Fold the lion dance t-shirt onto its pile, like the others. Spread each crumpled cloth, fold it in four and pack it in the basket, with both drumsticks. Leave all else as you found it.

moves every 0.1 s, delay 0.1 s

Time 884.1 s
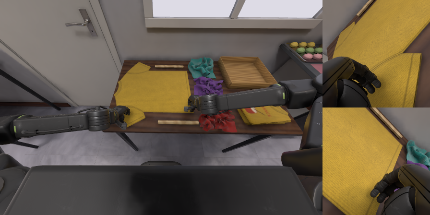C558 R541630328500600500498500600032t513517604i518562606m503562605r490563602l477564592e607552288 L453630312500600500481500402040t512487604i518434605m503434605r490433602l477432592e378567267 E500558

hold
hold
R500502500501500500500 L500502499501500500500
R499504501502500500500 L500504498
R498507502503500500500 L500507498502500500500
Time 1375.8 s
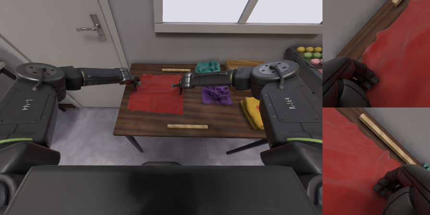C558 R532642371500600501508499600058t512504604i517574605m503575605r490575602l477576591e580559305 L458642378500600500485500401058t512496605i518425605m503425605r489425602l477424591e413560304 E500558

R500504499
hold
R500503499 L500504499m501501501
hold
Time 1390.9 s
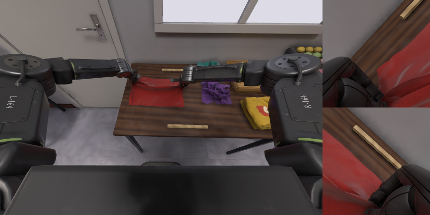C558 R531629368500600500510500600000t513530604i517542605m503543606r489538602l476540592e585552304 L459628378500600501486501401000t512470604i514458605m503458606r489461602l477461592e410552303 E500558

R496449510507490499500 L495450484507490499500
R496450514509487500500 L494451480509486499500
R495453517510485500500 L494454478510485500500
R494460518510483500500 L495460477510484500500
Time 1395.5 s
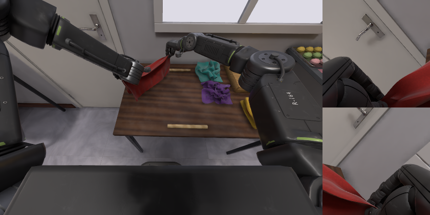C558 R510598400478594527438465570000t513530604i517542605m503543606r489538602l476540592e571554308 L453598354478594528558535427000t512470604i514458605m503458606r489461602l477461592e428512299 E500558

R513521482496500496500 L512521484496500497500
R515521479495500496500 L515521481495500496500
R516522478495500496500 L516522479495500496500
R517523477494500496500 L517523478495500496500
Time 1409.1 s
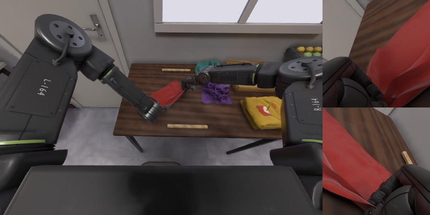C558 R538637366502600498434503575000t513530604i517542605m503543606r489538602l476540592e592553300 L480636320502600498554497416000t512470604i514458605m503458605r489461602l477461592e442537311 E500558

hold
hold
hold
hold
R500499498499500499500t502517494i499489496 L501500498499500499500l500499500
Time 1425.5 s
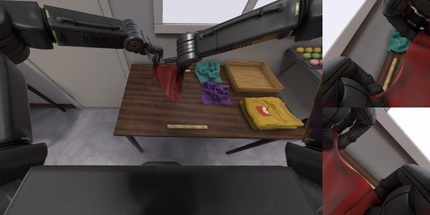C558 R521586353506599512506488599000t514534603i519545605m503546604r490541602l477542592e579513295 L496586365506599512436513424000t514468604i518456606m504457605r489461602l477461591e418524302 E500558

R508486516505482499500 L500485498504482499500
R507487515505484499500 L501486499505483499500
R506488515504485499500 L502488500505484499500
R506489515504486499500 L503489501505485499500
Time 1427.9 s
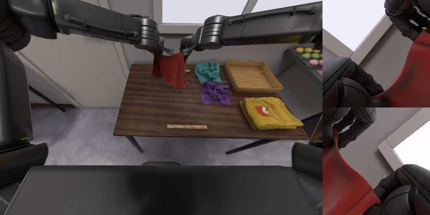C558 R526577367501597525465477591000t514534603i519545605m503546604r490541602l477542592e593519291 L498577367501596526474526407000t514468604i518456606m504457605r489461602l477461591e427517301 E500558

B503474500
B504467500
B506460499
B507454499
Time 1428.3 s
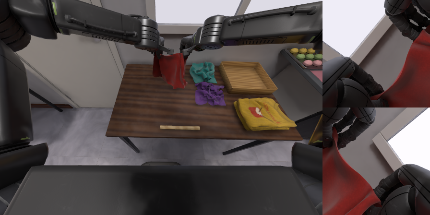C558 R526577367501597525465477591000t514534603i519545605m503546604r490541602l477542592e591519291 L498577367501596526474526407000t514468604i518456606m504457605r489461602l477461591e425517301 E500558

B507449500
B508444500
B508439499
B509435499
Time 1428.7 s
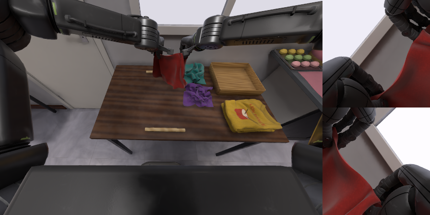C558 R526577367501597525465477591000t514534603i519545605m503546604r490541602l477542592e590519291 L498577367501596526474526407000t514468604i518456606m504457605r489461602l477461591e424517301 E500558

B509432500
B510430500
B510428499
B511427499
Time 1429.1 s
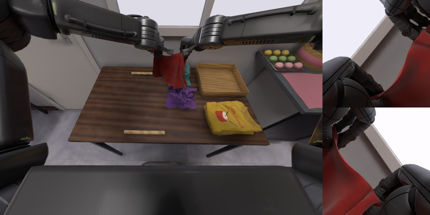C558 R526577367501597525465476591000t514534603i519545605m503546604r490541602l477542592e593519291 L498577367500596526474526407000t514468604i518456606m504457605r489461602l477461591e426517301 E500558

B510427500
B510428500
B510429499
B510431499
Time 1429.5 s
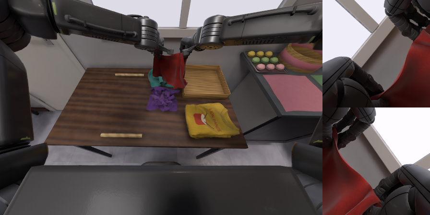C558 R526577367501597525465476591000t514534603i519545605m503546604r490541602l477542592e589519290 L498577367500596526474525407000t514468604i518456606m504457605r489461602l477461591e422517301 E500558

B509434500
B509438500
B508442499
B507446499
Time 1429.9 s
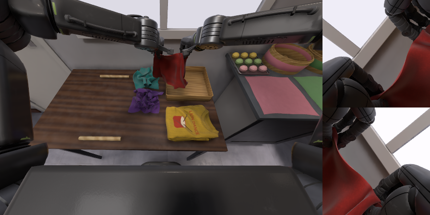C558 R526577367500597525465476591000t514534603i519545605m503546604r490541602l477542592e589519290 L498577367500596526474525407000t514468604i518456606m504457605r489461602l477461591e423517301 E500558

B507451500
B506457500
B505464500
B504471500
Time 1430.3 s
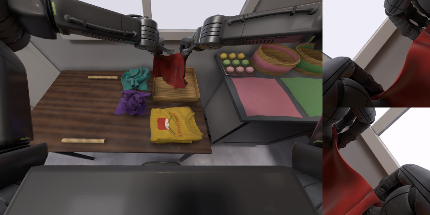C558 R526577367500597525465476591000t514534603i519545605m503546604r490541602l477542592e590519291 L497577367500596526474525407000t514468604i518456606m504457605r489461602l477461591e423517301 E500558

B503478500
B502484500
B501492500
hold
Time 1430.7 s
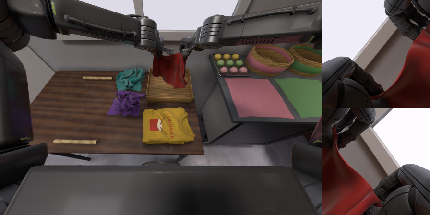C558 R526577367501597525465476591000t514534603i519545605m503546604r490541602l477542592e592519291 L497577367500596526474525407000t514468604i518456606m504457605r489461602l477461591e425517301 E500558

hold
hold
hold
hold
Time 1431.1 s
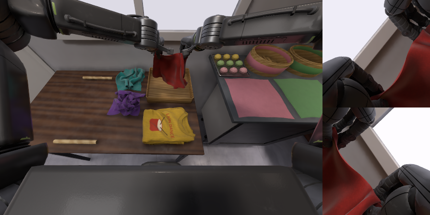C558 R526577367501597525465476591000t514534603i519545605m503546604r490541602l477542592e593519291 L498577367501596526474526407000t514468604i518456606m504457605r489461602l477461591e427517301 E500558

R501500502503500500500 L501500502503500500500
R501500506506500500500 L501500506505500500500
R501501510509500500500 L501501510509500500500
R502501513511500500500 L502501513511500499500
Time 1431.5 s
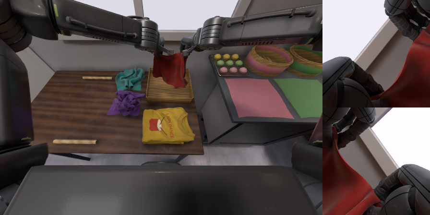C558 R526577368501596527465475590000t514534603i519545605m503546604r490541602l477542592e593520291 L498577368500596528474527407000t514468604i518456606m504457605r489461602l477461591e426517302 E500558

R503502515513500500500 L503502515513500499500
R503502516515500500500 L504502516514500499500
R503503517516500500500 L504503517515500500500
R503503518517500500500 L504503518516500500500
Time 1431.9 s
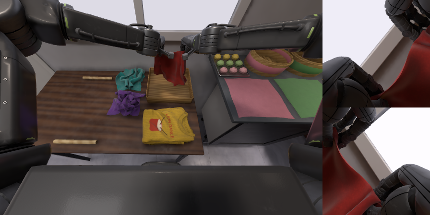C558 R527578372501592539465464586000t514534603i519545605m503546604r490541602l477542592e594524292 L499578373501592539474538411000t514468604i518456606m504457605r489461602l477461591e427520303 E500558

R504504518518500500500 L504504518517500500500e509518509
R505505517518500499500 L504504518517500500500e509519509
R505505516518500499500 L505505516518500500500e510520509
R505506515518500499500 L505505516518500500500
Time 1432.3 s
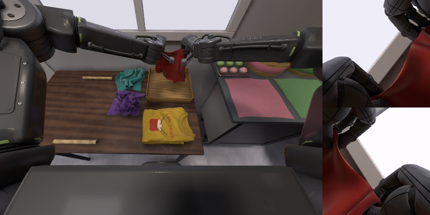C558 R529579379502583556464448578000t514534603i519545605m503546604r490541602l477542592e596532294 L501579380501583556474554420000t514468604i518456606m504457605r489461602l477461591e430525306 E500558

R504506515518500500500 L505506515518500500500
R504507514517500500500e499528506 L505507514517500500500
R504507513517500500500e500526504 L504507513516500500500
R504507512516500499500 L504507512516501500500
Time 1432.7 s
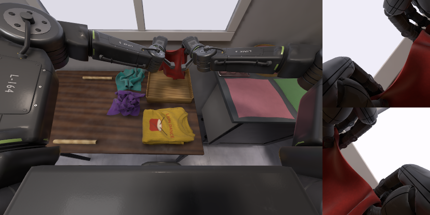C558 R530581385502571570464435567000t514534603i519545605m503546604r490541602l477542592e596540296 L502581385501572570474567431000t514468604i518457606m504458605r489461602l477461591e432532308 E500558

R504507510515500500500 L504508511515501500500
R504507509514500500500 L503508510514501499500
R503507508512500500500 L503507508513500499500e507528505
R503507507511499500500 L503507506512500499500e506528504
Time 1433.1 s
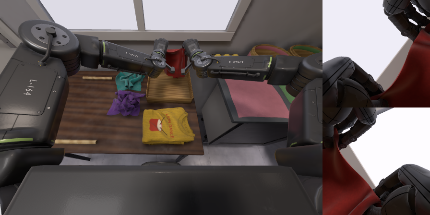C558 R532583388502561579464427558000t514534603i519545605m503546604r490541602l477542592e596548297 L503583389501562579474576441000t514468604i518457606m504458605r489461602l477461591e435539310 E500558

R502506505510499500500 L503506505510500500500e504527503
R502505504508500500500 L502506504508500500500e503525502
R501503502506500500500 L501503502506500500500
hold
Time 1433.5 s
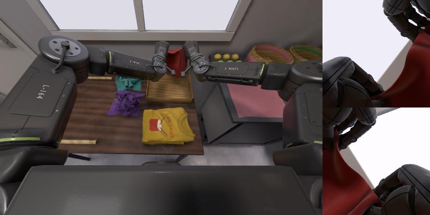C558 R533585391502552586463421549000t514534603i519545605m503546604r490541602l477542592e596553297 L505585391502552585474583450000t514468604i518457606m504458605r489461602l477461591e436546311 E500558

hold
hold
hold
hold
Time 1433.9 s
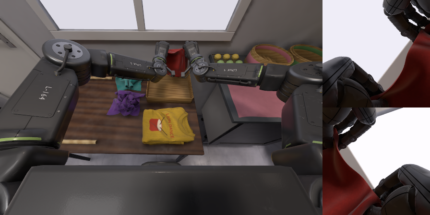C558 R533585391502550587463420547000t514534603i519545605m503546604r490541602l477542592e595554297 L505585392502550587474584452000t514468604i518457606m504458605r489461602l477461591e437549311 E500558

hold
hold
hold
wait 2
R499503499 L499503499
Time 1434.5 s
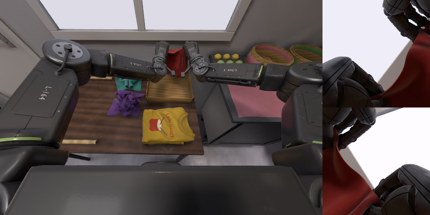C558 R533585391502550587463420547000t514534603i519545605m503546604r490541602l477542592e595554297 L505585392502550587474584452000t514468604i518457606m504458605r489461602l477461591e437549311 E500558

R499508499499500500500e498502501 L499508499e500512500
R499513499 L498513500499500499500e499518500
R498516500 L498517501e498522499
R498519501499500500500 L498519502e500524499
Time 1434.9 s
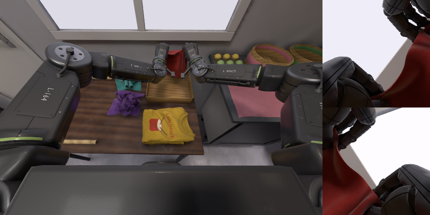C558 R533587391502550586464420548000t514534603i519545605m503546604r490541602l477542592e595555297 L505587392502550586475584452000t514468604i518457606m504458605r489461602l477461591e436551311 E500558

R498520502498500500500 L498520502499500500500e499528498
R499521504 L498521504e502525498
R499520507 L498520508499500500500
R499519512499500500500 L499519513
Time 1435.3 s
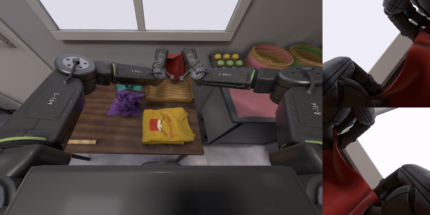C558 R532594392502552586464421549000t514534603i519545605m503546604r490541602l477542592e593558298 L504594393502552586475583450000t514468604i518457606m504458605r489461602l477461591e436558311 E500558

R499517517499500500500 L499518517499500500500
R500516520 L499516520499500500500
R499514522498500500500 L499515521
R499513523 L498513522499500500500
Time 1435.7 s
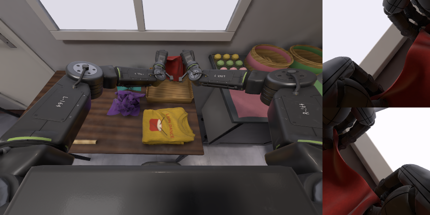C558 R532599398502553585464421550000t514534603i519545605m503546604r490541602l477542592e589562300 L504600399502552585475583450000t514468604i518457606m504458605r489461602l477461591e439563311 E500558

R499511522 L498510522499500500500
R499510519499500500500 L498510519498500500500
R499510515 L499509515
R499510509498500499500 L499510509498500500500
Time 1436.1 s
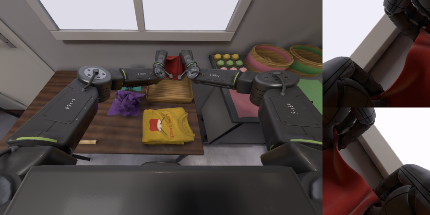C558 R532603404501554584464422551000t514534603i519545605m503546604r490541602l477542592e584565302 L504603405502553584475582449000t514468604i518457606m504458605r489461602l477461591e445567310 E500558

R499510505 L500510505498500500500
R499507501498501500500
hold
hold
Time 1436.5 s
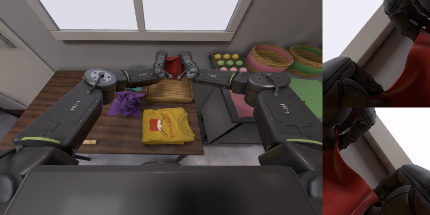C558 R532606407502555583463423552000t514534603i519545605m503546604r490541602l477542592e581567303 L504606408502555583475581447000t514468604i518457606m504458605r489461602l477461591e448569310 E500558

R500499499
hold
hold
hold
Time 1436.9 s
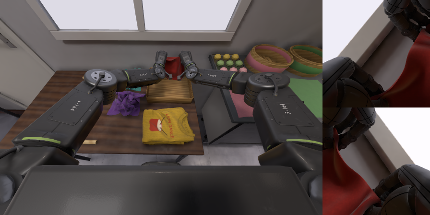C558 R532607407502556583464423553000t514534603i519545605m503546604r490541602l477542592e581567303 L504607408502556583475581447000t514468604i518457606m504458605r489461602l477461591e448570310 E500558

R499499499 L499499498
hold
hold
hold
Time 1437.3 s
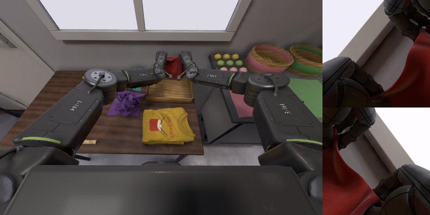C558 R532607407502556583464423553000t514534603i519545605m503546604r490541602l477542592e581567303 L504607408502556583475581447000t514468604i518457606m504458605r489461602l477461591e448570310 E500558

R500500495e500496500 L499500495499500500500
R500500490499499499500e504495500 L500501490e496496501
R500501485 L500501485498500500500
R500501481498499499500 L500501482497500500500
